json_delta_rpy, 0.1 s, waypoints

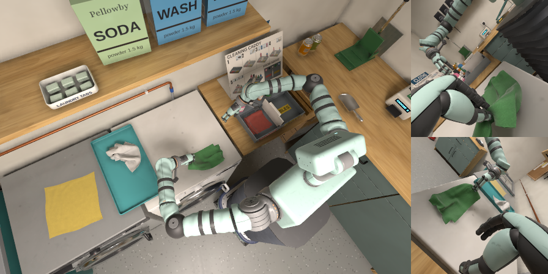R 483 -35 154, 1 3 -100, 11 99 3, 50, tips 13 8 105, 17 71 106, 3 71 105. L 423 265 79, -2 -32 -95, 6 95 -32, 0, tips 12 -31 106, 18 -43 106, 3 -41 106. Base. Camera 132 453 1234, 29 -26 -92, -59 -80 4

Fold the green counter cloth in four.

{"right": {"position": {"x": 0.0, "y": -0.3, "z": -0.1}, "rotation": {"roll": -0.4, "pitch": 0.1, "yaw": 0.1}, "grip": 0.62, "thumb": {"thumb_x": 0.0, "thumb_y": 0.7, "thumb_z": 0.1}, "index": {"index_x": 0.3, "index_y": -0.5, "index_z": 0.0}, "middle": {"middle_x": -0.1, "middle_y": -0.7, "middle_z": 0.8}}, "left": {"position": {"x": 0.9, "y": 24.7, "z": -21.2}, "rotation": {"roll": -3.3, "pitch": 0.1, "yaw": 0.0}, "thumb": {"thumb_x": 1.4, "thumb_y": -15.6, "thumb_z": -5.1}, "index": {"index_x": -0.6, "index_y": 6.9, "index_z": -2.1}, "middle": {"middle_x": 1.5, "middle_y": 4.9, "middle_z": -1.9}}, "base": {"forward": 0.0, "left": -0.2, "turn_left": 0.0}}
